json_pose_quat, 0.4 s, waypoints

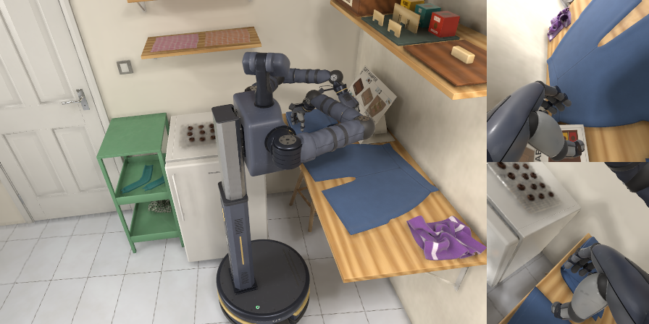R 286 235 158, 0 0 -100, -17 99 0, 59, tips 15 10 124, 21 84 126, 4 84 125, -12 85 122, -26 84 111. L 545 213 153, 17 3 -98, -17 98 0, 60, tips 15 -9 124, 21 -84 126, 4 -84 125, -12 -85 122, -26 -84 111. Base. Camera -283 -1245 1103, 15 79 -59, 97 -23 -7
{"right": {"position": [0.286, 0.235, 0.158], "rotation": [0.001, -0.085, 0.996, 0.001], "gripper": 0.059, "thumb": [0.015, 0.010, 0.124], "index": [0.021, 0.084, 0.126], "middle": [0.004, 0.084, 0.125], "ring": [-0.012, 0.085, 0.122], "little": [-0.026, 0.084, 0.111]}, "left": {"position": [0.545, 0.213, 0.153], "rotation": [0.087, -0.087, 0.992, 0.008], "gripper": 0.060, "thumb": [0.015, -0.009, 0.124], "index": [0.021, -0.084, 0.126], "middle": [0.004, -0.084, 0.125], "ring": [-0.012, -0.085, 0.122], "little": [-0.026, -0.084, 0.111]}, "base": [0.000, 0.000, 0.000]}

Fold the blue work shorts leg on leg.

{"right": {"position": [0.285, 0.236, 0.158], "rotation": [0.001, -0.090, 0.996, 0.002], "middle": [0.004, 0.085, 0.125], "little": [-0.027, 0.087, 0.109]}, "left": {"position": [0.544, 0.215, 0.153], "rotation": [0.086, -0.087, 0.992, 0.002], "middle": [0.004, -0.085, 0.125], "ring": [-0.012, -0.086, 0.122], "little": [-0.027, -0.087, 0.109]}, "base": [0.006, 0.000, -0.151]}
